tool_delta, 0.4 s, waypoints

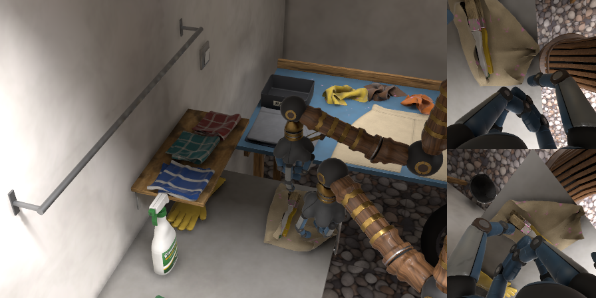R 223 1189 1444, 7 100 -1, -36 1 -93, 45, tips 0 -32 176, -25 0 113, 0 32 179, 14 0 153. L 274 1204 1221, -2 97 22, 95 -5 32, 43, tips 0 30 175, -25 0 113, 0 -33 179, 16 0 150. Base. Camera 2206, -1 59 81, 100 1 0

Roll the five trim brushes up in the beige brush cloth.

R500500499t500500500i499500500m500500500r502500498 L502492502498498488500t500500500i499500501m500500500r503500497 B500500500
